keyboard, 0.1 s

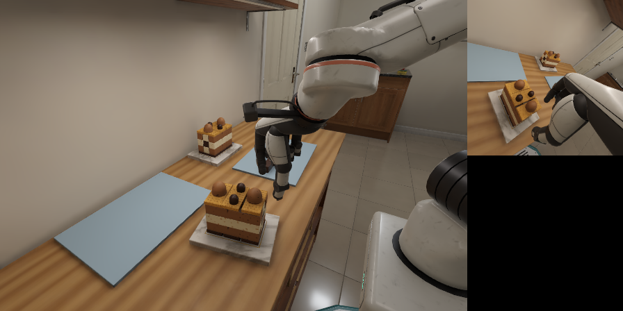R 81 293 437, -1 100 2, -23 -2 97, 48, tips 21 18 177, 22 113 178, 9 62 105, -14 56 92, -30 55 83. Base. Camera 509, 0 47 88, 100 1 0

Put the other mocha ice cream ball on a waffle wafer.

> d19 r6 s6 ring 0 0 1
